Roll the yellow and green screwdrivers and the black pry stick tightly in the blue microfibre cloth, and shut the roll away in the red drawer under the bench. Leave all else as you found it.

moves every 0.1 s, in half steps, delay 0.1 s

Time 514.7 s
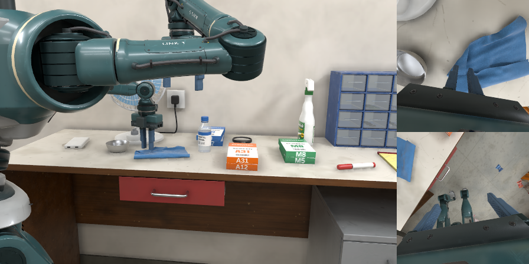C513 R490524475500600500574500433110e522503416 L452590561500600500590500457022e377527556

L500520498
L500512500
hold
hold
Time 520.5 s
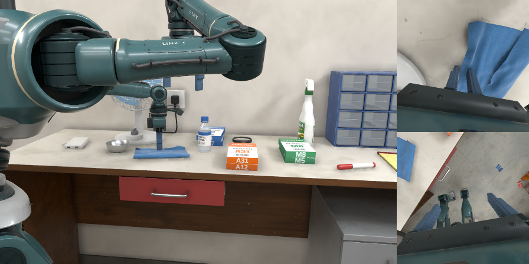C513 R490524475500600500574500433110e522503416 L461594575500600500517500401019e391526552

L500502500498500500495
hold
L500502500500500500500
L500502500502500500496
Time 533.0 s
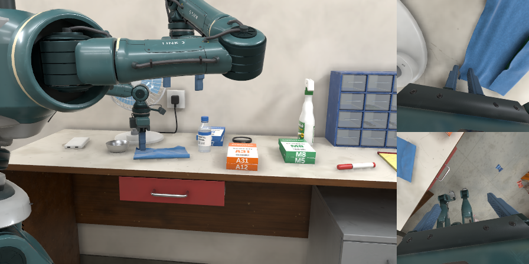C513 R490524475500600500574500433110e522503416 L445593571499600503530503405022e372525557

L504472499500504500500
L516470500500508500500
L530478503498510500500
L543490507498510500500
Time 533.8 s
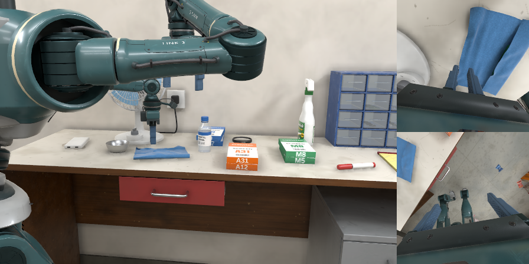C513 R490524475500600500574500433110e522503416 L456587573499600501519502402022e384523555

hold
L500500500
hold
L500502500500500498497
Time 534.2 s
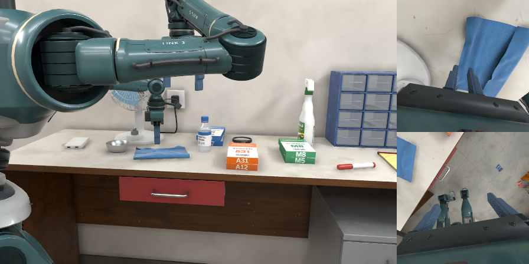C513 R490524475500600500574500433110e522503416 L459587574499600501517501401022e387523554

L499512504500500500497
L499522506498500500500
L501526506
L501522504498500500500
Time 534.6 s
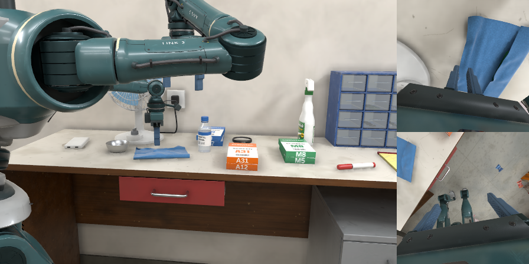C513 R490524475500600500574500433110e522503416 L459589574500600501517501401019e387525554

L500518502
L500514500
hold
hold
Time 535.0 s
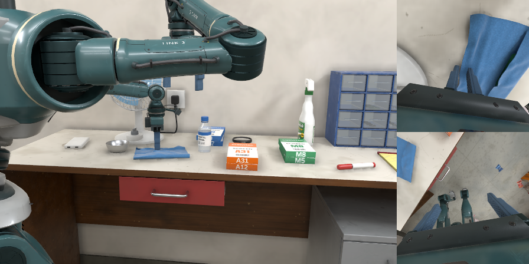C513 R490524475500600500574500433110e522503416 L459593575500600500517500401019e388527553

L500502500500500500495
hold
L500502500500500500495
hold
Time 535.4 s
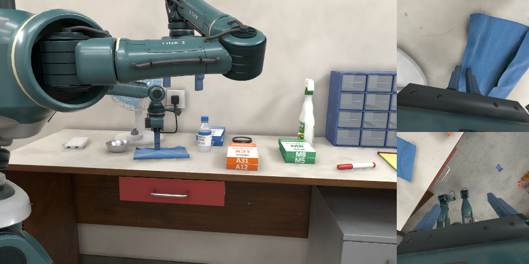C513 R490524475500600500574500433110e522503416 L459594575500600500517500401014e388527553

L500502502500500500497
hold
L500502500500500500497
hold
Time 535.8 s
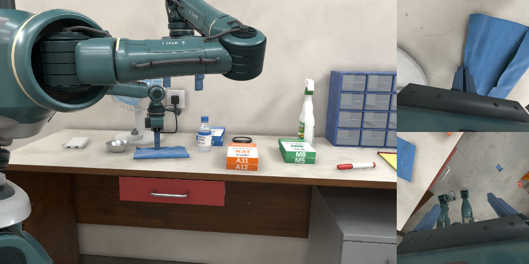C513 R490524475500600500574500433110e522503416 L459594575500600500517500401004e388527553

hold
hold
L502488490504500501500
L502474480508500502505e492480508
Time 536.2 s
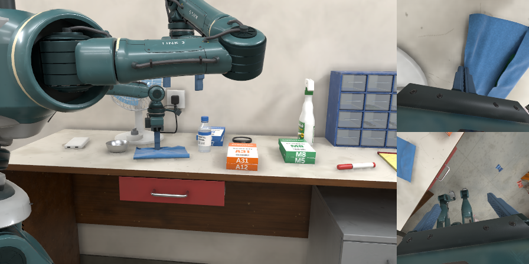C513 R490524475500600500574500433110e522503416 L459593575500600500517500401002e388527553

L504468474512500503500
L504470470514500501500
L508478465518500502500
L509482461520500504500
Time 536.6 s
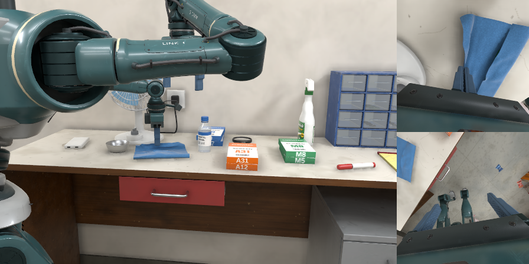C513 R490524475500600500574500433110e522503416 L460587569499599510517510402002e386523554

L507488457520500504500
L507488459520500504500
L506490462518500504500
L505492468516500503500
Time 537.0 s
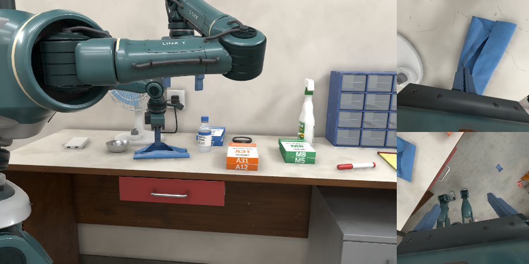C513 R490524475500600500574500433110e522503416 L462584560496597525516525405002e389521554

L502498480510500502500
hold
hold
hold
hold
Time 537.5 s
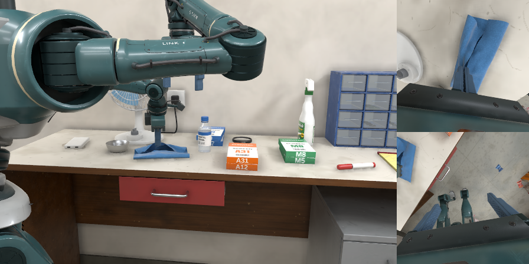C513 R490524475500600500574500433110e522503416 L462584557495595531516531406002e391521553

L508500500498488500500
L514500501496476499500
L518500500496470499500
L518500500496470499500
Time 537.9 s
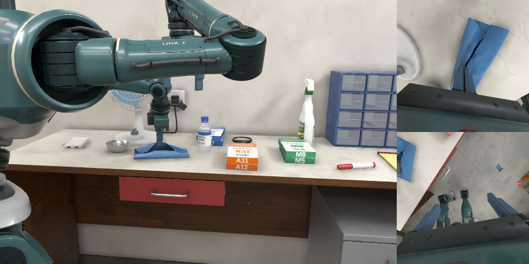C513 R490524475500600500574500433110e522503416 L464584557492596528527529408002e394521551

L518498500496472499500
L514498501497478497500
L508500502498486498500
hold
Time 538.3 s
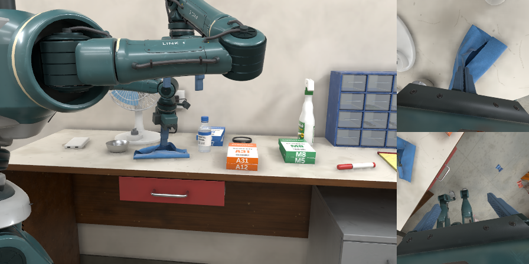C513 R490524475500600500574500433110e522503416 L468583557488597523544526414002e399522548

hold
hold
L495502511495508497500
L491506523489514495500
L488508526485514493500
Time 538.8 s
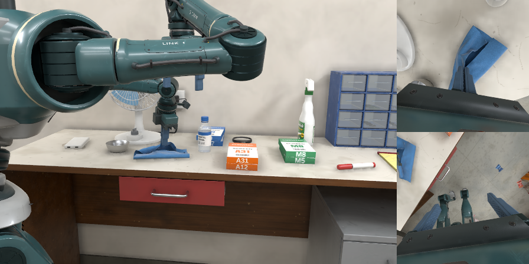C513 R490524475500600500574500433110e522503416 L468584557488597523544526414002e398522549

L490510526487514493500e477500513
L491512525487514495500e479498510
L490512526489514495500
L491512525491512496500
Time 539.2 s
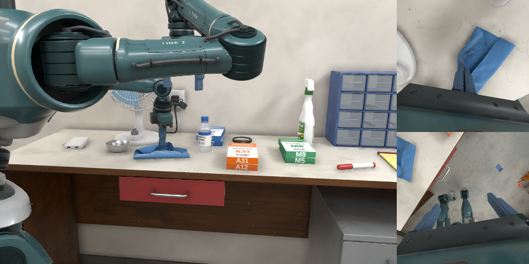C513 R490524475500600500574500433110e522503416 L465586563495599513534513407002e393523551

L491510523492510498500
L495506513494508499500
hold
L500500500500500500500
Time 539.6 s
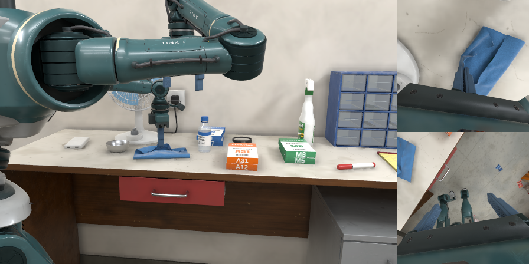C513 R490524475500600500574500433110e522503416 L463588568498600507527507404002e390524552

L500500500
L500500500500500500520
hold
hold
hold
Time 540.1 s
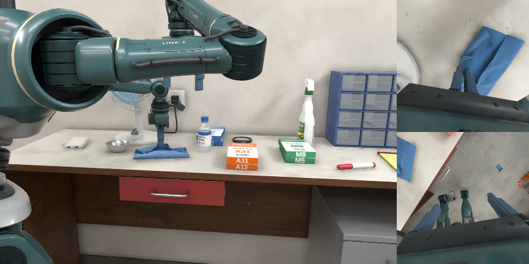C513 R490524475500600500574500433110e522503416 L463588568498600507527507404012e390524552

hold
hold
L500498500500498500500
L498486500498494500500
L496472501494488499500
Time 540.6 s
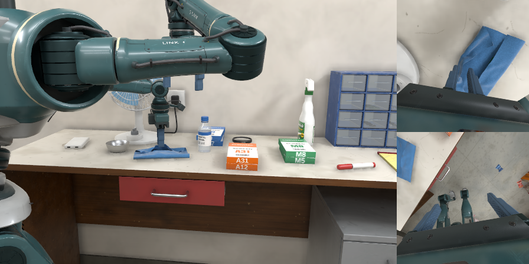C513 R490524475500600500574500433110e522503416 L463588568498600507527507404022e390524552

L491472496494476499500
L486482491496466499500
L479494483497454497500
L474502478497444497500
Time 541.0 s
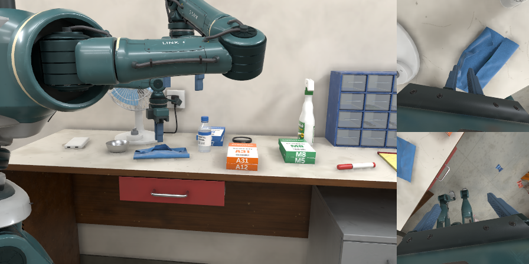C513 R490524475500600500574500433110e522503416 L461583567498600503543503410022e388522554

L473504476498442500500
L474504478498446500500e472504508
L479502483498456498500e474500509
L484500488498468500500
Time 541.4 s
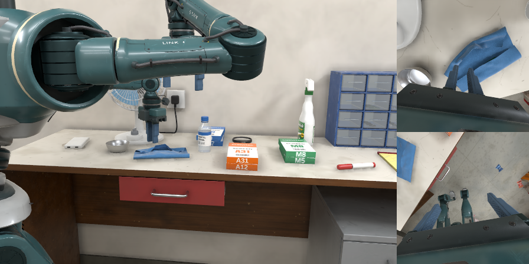C513 R490524475500600500574500433110e522503416 L456583562499600501576501435022e381524556

L491500494498484500500
L498500498
hold
hold
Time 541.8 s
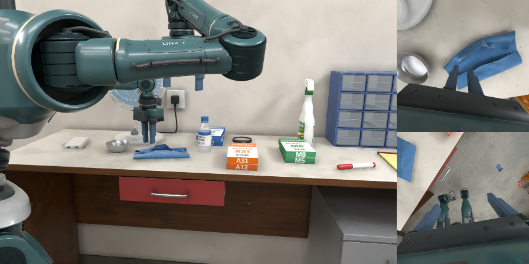C513 R490524475500600500574500433110e522503416 L454583560500600500585500447022e378524556

L488508497500512500500
L477514495500524500500
L472518496500528500500
L476518497500528500500
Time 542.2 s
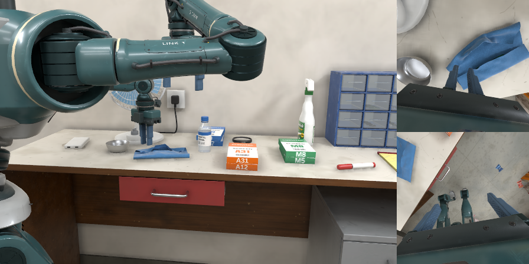C513 R490524475500600500574500433110e522503416 L451585560500600500578500437022e376525557

L484520497500518500500
L492522498500508500500
L498522500
L500520500
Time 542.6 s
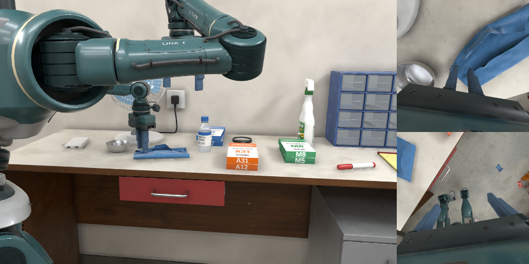C513 R490524475500600500574500433110e522503416 L448589559500600500570500429022e372527557

L500512500
L500504500
hold
L500500500500500500495
hold
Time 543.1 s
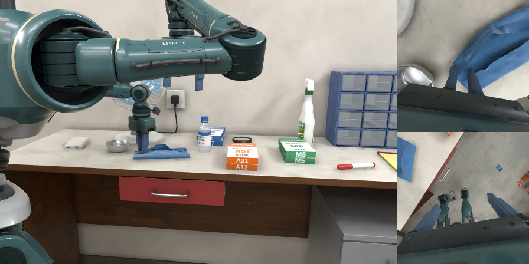C513 R490524475500600500574500433110e522503416 L448592559500600500570500429022e372528557

hold
L500500500500500500495
hold
L500500500500500500497
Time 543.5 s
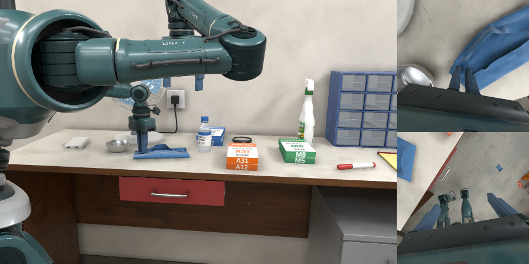C513 R490524475500600500574500433110e522503416 L448592559500600500570500429012e372528557

hold
L500500500500500500497
hold
L500500500500500500497
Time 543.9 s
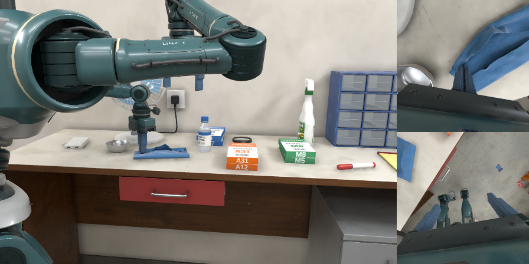C513 R490524475500600500574500433110e522503416 L448592559500600500570500429002e372528557

hold
hold
L500500500500500500505
hold
hold
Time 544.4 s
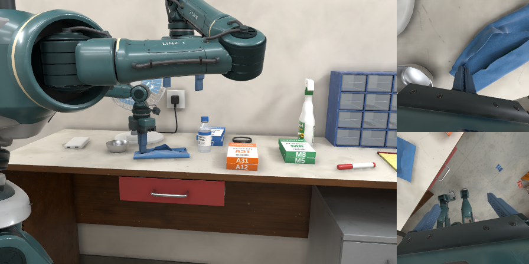C513 R490524475500600500574500433110e522503416 L448592559500600500570500429002e372528557

hold
hold
L500484498502502502500
L501466494503504505500
L503458488505506505500
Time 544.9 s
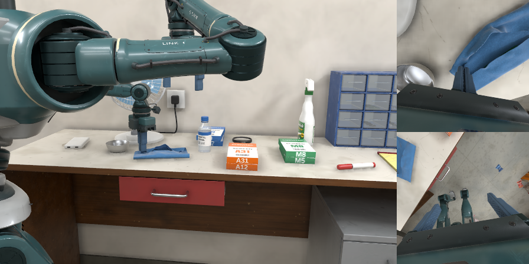C513 R490524476500600500574500433110e522503416 L448590559499600501569501428002e373527557

L503460484507506506500
L507464479507508506500
L510470472508510508500
L512480466510508510500e534482495
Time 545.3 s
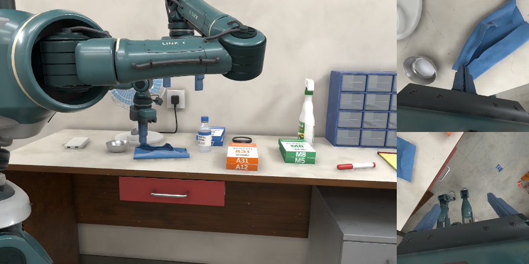C513 R490524475500600500574500433110e522503416 L449581555495600506565508425002e375524557

L512488464512506511500
L510494465512506509500
L509498469508504508500
L506500483505502505500
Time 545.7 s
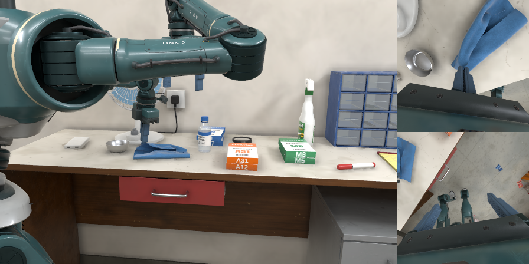C513 R490524475500600500574500433110e522503416 L451579547489598515561519423002e383521556

hold
hold
hold
L505510489503504503500
L507518477509506506500
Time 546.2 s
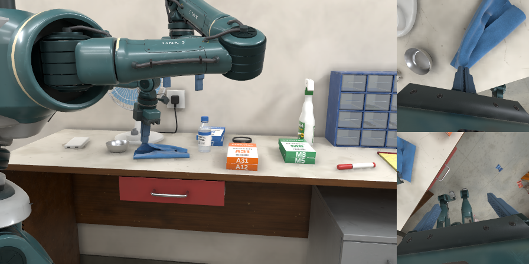C513 R490524475500600500574500433110e522503416 L452579546487598516560521423002e385521555

L508524473512506509500
L508524475512508509500
L507526479510508508500
L506526483509508506500
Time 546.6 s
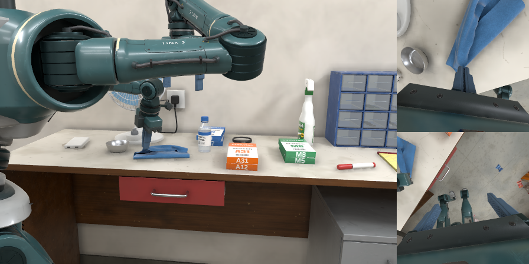C513 R490524475500600500574500433110e522503416 L453583541483595525555530422002e392523552

L505526487507506504500
L504522491505506503500
L501514494503504503500
hold
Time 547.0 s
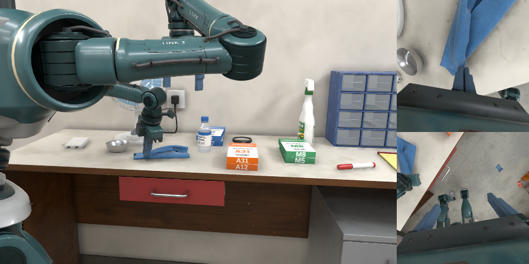C513 R490524475500600500574500433110e522503416 L454588538481593531550536421002e396525549

L500500500
hold
L500500500500500500524
hold
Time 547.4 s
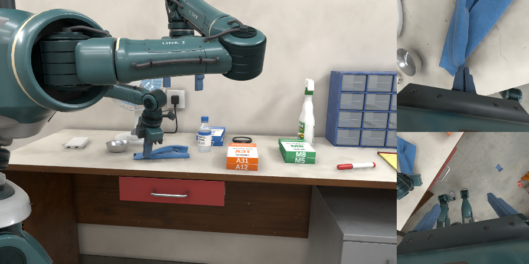C513 R490524475500600500574500433110e522503416 L455589538480593532549538421002e397526549

hold
hold
hold
hold
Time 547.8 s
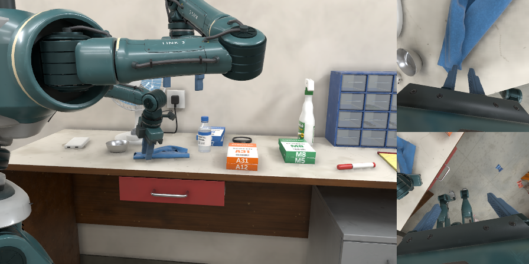C513 R490524475500600500574500433110e522503416 L455589538480593532549538421026e397526549

L500498500
L503486497495500497500
L508472493489500494500
L513466499488500489500
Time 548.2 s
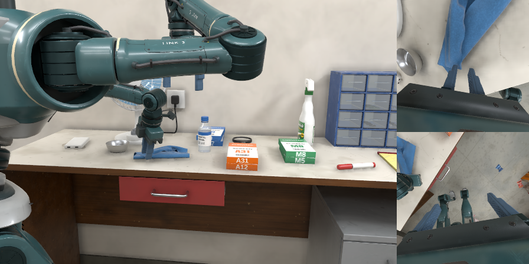C513 R490524475500600500574500433110e522503416 L455589538480593532549537421026e396525549

L518468504488500487500
L529476519492502482500
L540486533493502474500e477490513
L544492540494500470500
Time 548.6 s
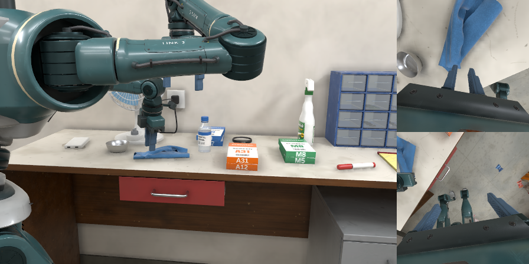C513 R490524475500600500574500433110e522503416 L458582538489597523551526418026e393523551

L546494541494500470500
L546496541496498472500
L544494540496498472500
L535494534497498475500
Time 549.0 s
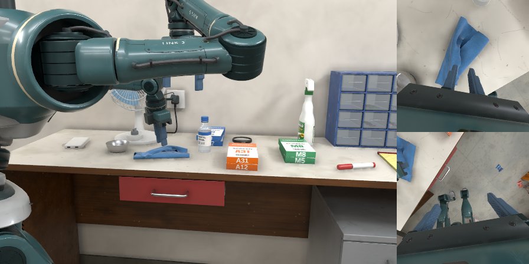C513 R490524475500600500574500433110e522503416 L467581546510598519555511417026e388523553

L525496526498498481500
L515498514500500490500
L507498506501500496500
hold
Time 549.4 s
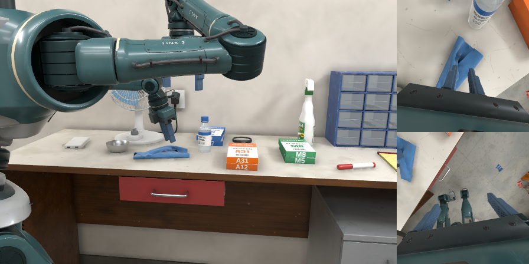C513 R490524475500600500574500433110e522503416 L475579553525595517557500418026e386525554

hold
L507508506500512502495
L517514514497524503500
L523518517497530505496
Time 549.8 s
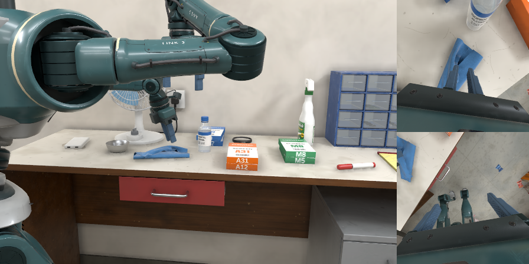C513 R490524475500600500574500433110e522503416 L476580554525595516552500414021e386525554

L522520519497532505500
L524520520497532505500
L524518520499530506500
L521516517499528504500
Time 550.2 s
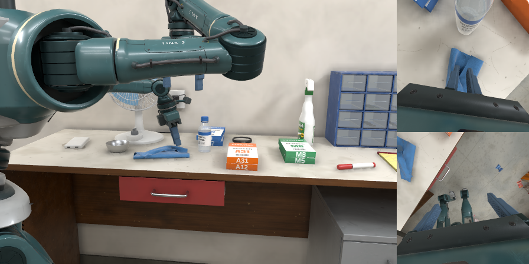C513 R490524475500600500574500433110e522503416 L481585559524597507530500405018e392526551

L515514514499524504500
L508508508
L503502503502504500500
hold
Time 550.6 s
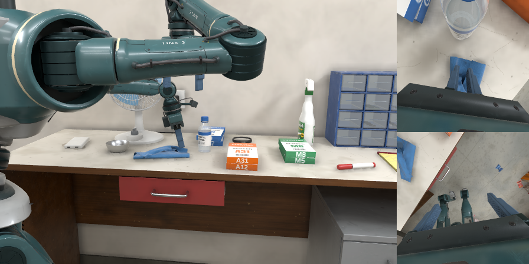C513 R490524475500600500574500433110e522503416 L484587561522598503517500402018e397526548

hold
L502504502500512500500
L502510500500526502500
L502512500500532502500e511498494
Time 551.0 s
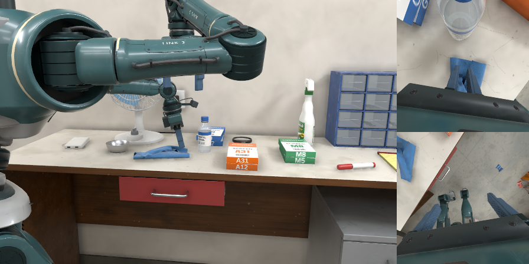C513 R490524475500600500574500433110e522503416 L484587561522597503510500401018e398527548

L502512500500528502500e507494495
L500512500500518502500e507502495
L500516500500508500500
L502516500500502500500
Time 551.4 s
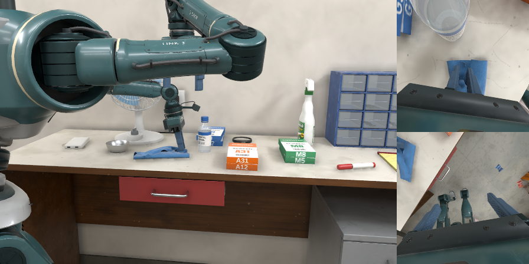C513 R490524475500600500574500433110e522503416 L484590561521598498493500400018e400527547

L500514500
L500510500
hold
L500500500
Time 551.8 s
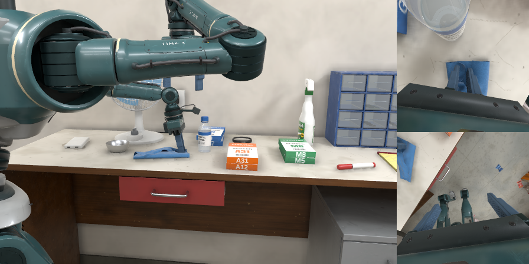C513 R490524475500600500574500433110e522503416 L485593561521598498493500400017e400528546

hold
L500500500500500500495
hold
hold
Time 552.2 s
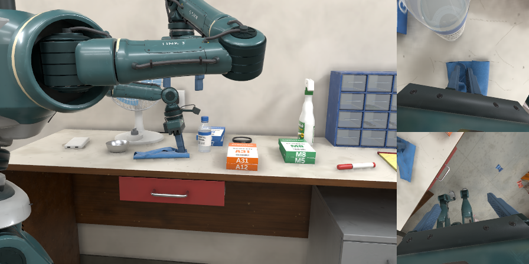C513 R490524475500600500574500433110e522503416 L485593561521598498493500400013e400528546

L500500500500500500497
hold
L500500500500500500497
hold
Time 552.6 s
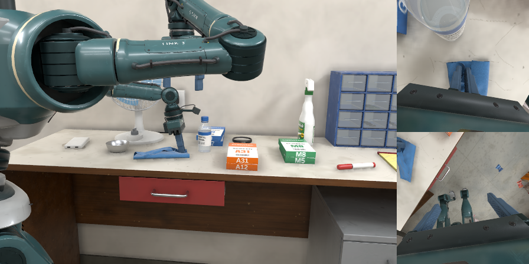C513 R490524475500600500574500433110e522503416 L485593561521598498493500400005e400528546

L500502500500500500497
hold
hold
L500502500500500500505
hold
